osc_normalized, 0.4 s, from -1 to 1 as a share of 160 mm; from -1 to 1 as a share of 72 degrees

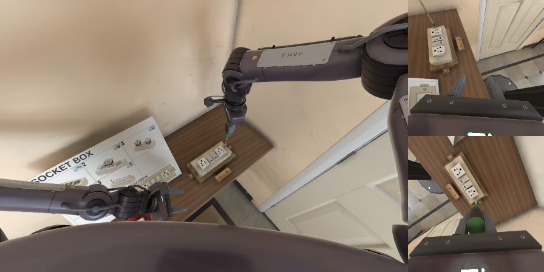R 543 -65 212, 0 0 -100, 97 25 0, 29. L 276 96 112, 25 -62 -74, -94 -34 -4, 49. Base. Head 4 57. Camera 127 7 770, 55 4 -84, 7 -100 0

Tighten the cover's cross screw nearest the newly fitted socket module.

[0.001, -0.004, -0.001, -0.001, 0.000, 0.681, 1.00, 0.000, 0.000, 0.000, 0.000, 0.000, 0.000, 0.10, 0.000, 0.000, 0.000, 0.000, 0.000]
